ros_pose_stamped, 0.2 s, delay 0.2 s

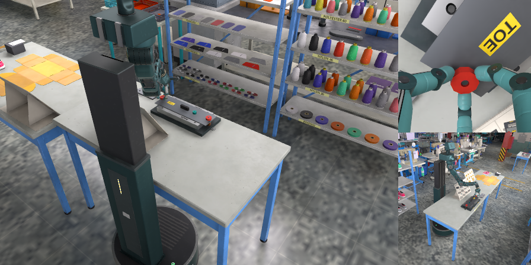R 501 257 79, -12 -1 -99, -99 -10 12, 29, tips 0 -23 151, 20 12 152, -20 11 152. Base. Camera -881 -896 1204, 66 42 -62, 53 -85 -1
pose: {position: {x: 0.5006, y: 0.2568, z: 0.0786}, orientation: {x: 0.739, y: -0.670, z: -0.042, w: 0.045}}
gripper: {position: 0.0294}
thumb: {thumb_x: 0.0000, thumb_y: -0.0231, thumb_z: 0.1514}
index: {index_x: 0.0200, index_y: 0.0115, index_z: 0.1520}
middle: {middle_x: -0.0197, middle_y: 0.0114, middle_z: 0.1517}
base: {forward: 0.0000, left: 0.0000, turn_left: 0.000}

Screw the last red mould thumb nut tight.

pose: {position: {x: 0.5009, y: 0.2564, z: 0.0794}, orientation: {x: 0.404, y: -0.912, z: -0.057, w: 0.024}}
gripper: {position: 0.0143}
thumb: {thumb_x: 0.0000, thumb_y: -0.0084, thumb_z: 0.1450}
index: {index_x: 0.0000, index_y: 0.0007, index_z: 0.1410}
middle: {middle_x: 0.0003, middle_y: 0.0000, middle_z: 0.1411}
base: {forward: -0.0001, left: 0.0000, turn_left: 0.000}
